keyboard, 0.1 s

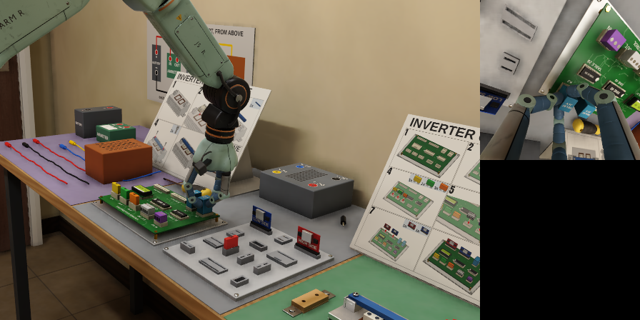R -49 400 1041, -12 99 10, -67 -15 73, 13, tips 0 -2 141, 19 9 144, -18 8 144. Base. Camera 451, 1 28 96, 100 -5 0

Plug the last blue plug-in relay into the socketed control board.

> f1 z16 thumb 0 0 1
